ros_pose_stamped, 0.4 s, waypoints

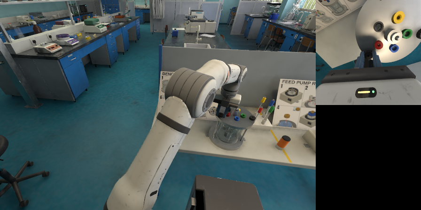R -278 -543 974, 0 0 -100, -95 30 0, 23. Base. Head -80 37. Camera -62 64 1458, 14 -78 -60, -98 -17 0
pose: {position: {x: -0.2779, y: -0.5431, z: 0.9739}, orientation: {x: -0.592, y: 0.806, z: -0.001, w: 0.002}}
gripper: {position: 0.0232}
base: {forward: 0.0000, left: 0.0000, turn_left: 0.000}
head: {pan: -1.397, tilt: 0.649}

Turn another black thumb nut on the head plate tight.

pose: {position: {x: -0.2781, y: -0.5432, z: 0.9747}, orientation: {x: -0.592, y: 0.806, z: -0.001, w: 0.002}}
gripper: {position: 0.0382}
base: {forward: 0.0000, left: 0.0000, turn_left: -0.001}
